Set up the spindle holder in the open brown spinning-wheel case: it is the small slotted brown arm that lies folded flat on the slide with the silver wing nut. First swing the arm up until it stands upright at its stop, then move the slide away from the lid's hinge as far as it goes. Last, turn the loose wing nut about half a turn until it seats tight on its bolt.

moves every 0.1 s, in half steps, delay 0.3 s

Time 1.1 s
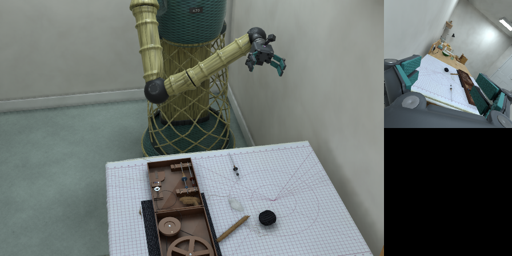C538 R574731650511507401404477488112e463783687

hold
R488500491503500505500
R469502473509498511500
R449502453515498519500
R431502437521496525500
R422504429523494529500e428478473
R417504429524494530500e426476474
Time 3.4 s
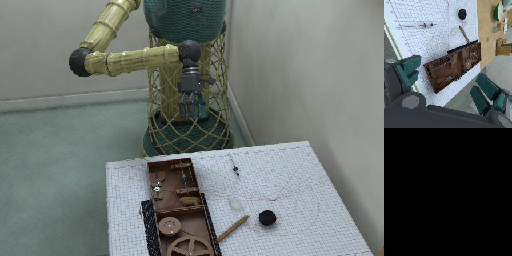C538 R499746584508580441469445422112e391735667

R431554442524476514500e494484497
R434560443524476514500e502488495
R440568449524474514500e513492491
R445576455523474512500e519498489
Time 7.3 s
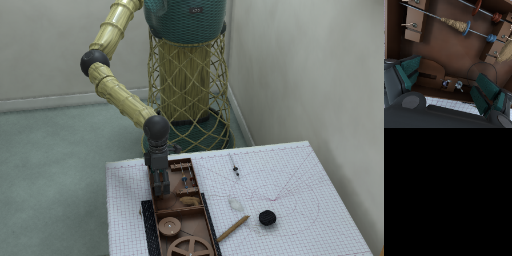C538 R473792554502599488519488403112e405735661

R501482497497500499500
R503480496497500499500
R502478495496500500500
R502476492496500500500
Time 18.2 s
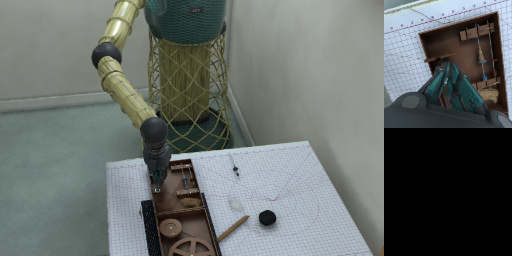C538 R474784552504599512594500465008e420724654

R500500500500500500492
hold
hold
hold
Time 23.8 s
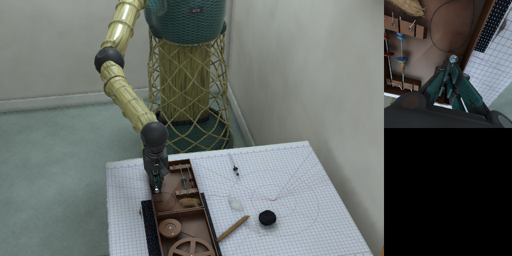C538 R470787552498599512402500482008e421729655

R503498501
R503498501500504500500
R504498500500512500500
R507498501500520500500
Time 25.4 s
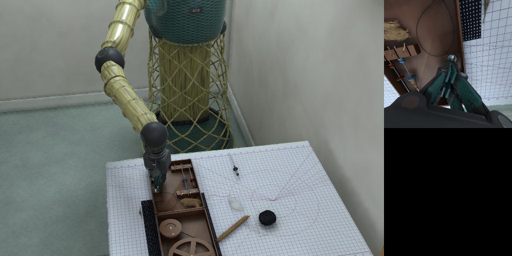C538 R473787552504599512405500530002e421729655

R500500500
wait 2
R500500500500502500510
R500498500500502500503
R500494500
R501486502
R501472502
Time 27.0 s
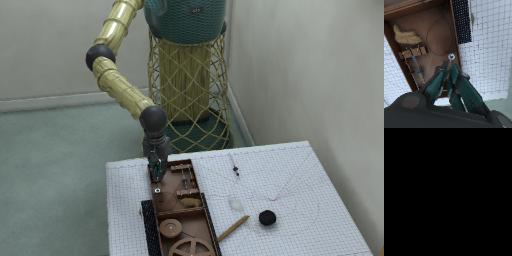C538 R473774551505600493405506531008e406727658

R504468475464500497540e467514518
R504476477467500498540e471508514
R504480482474502498540
R503490489486500499531
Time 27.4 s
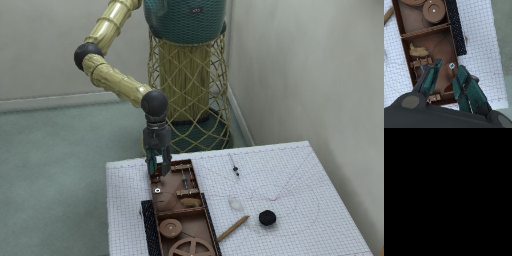C538 R474766547505594466406515529055e398729662

R502496495
R501500497497500499500
hold
R501500502
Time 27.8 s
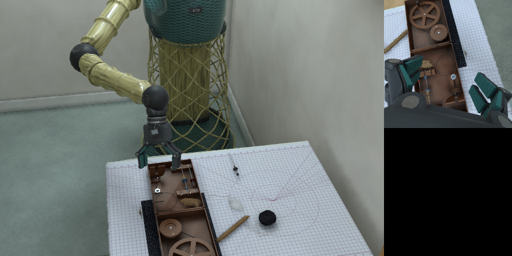C538 R474763544506588452406520527112e395729663

hold
hold
hold
hold
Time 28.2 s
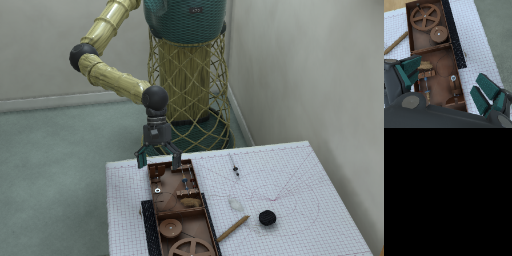C538 R474763544506587451406521527112e395729663

hold
hold
hold
hold
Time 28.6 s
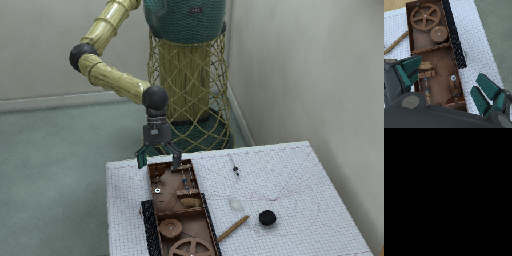C538 R474763544506587452406521527112e395729663

hold
hold
hold
hold
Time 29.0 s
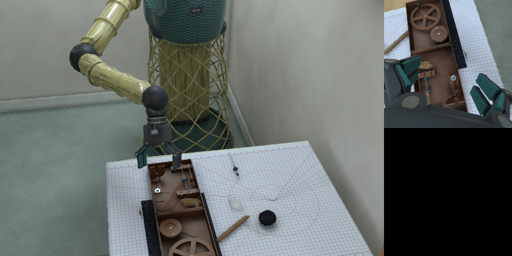C538 R474763544506587452406521527112e395729663

done
